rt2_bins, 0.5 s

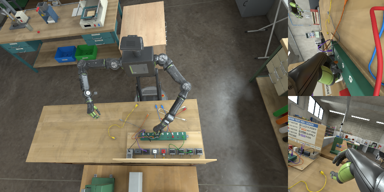R 494 -382 225, 42 45 -79, 88 0 47, 24, tips 15 27 124, 24 66 125, 6 67 125, -10 40 66, -21 39 59. L 654 144 65, 76 -3 -65, 7 100 4, 1, tips 14 -36 124, 16 -60 126, 7 -45 62, -10 -43 55, -22 -42 50. Base. Camera 938 236 1492, -44 -14 -89, -2 99 -15

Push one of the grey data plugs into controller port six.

0 127 128 128 128 128 128 190 128 128 128 128 128 128 128 128 128 128 128 128 128 128 128 127 129 120 128 128 128 255 127 128 128 128 128 127 128 128 128 128 128 128 128 128 128 128 128 128
